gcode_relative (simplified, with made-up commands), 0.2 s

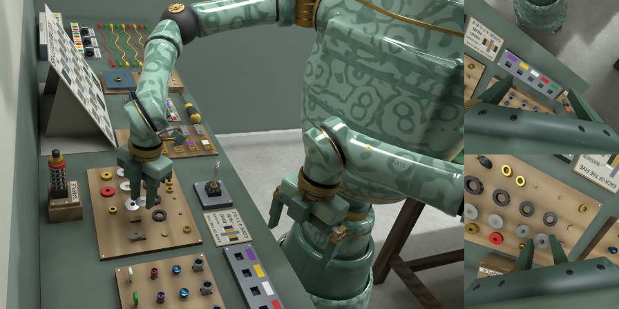R 510 -240 59, 0 -1 -100, -22 98 -1, 32. L 407 91 145, 0 0 -100, 1 100 0, 110. Base. Camera 934 341 688, -64 -53 -56, -71 69 15

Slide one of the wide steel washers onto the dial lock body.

T1 G91 G1 X-33.8 Y5.7 Z26.1 A0.1 B-0.4 C-9.0 S0.0
